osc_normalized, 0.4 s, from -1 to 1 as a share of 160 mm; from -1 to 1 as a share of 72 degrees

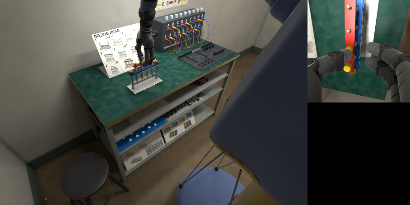R 700 22 1005, 19 -2 -98, -98 8 -19, 23, tips 0 -23 174, 15 22 178, -15 23 178. Base. Camera 25 554 1474, 54 -49 -68, -67 -74 -1

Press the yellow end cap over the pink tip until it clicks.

[0.004, -0.001, 0.001, 0.000, 0.000, 0.000, 0.68, 0.000, -0.004, 0.009, 0.000, 0.000, 0.000, 0.000, 0.000, 0.000, 0.000, 0.000, 0.000]
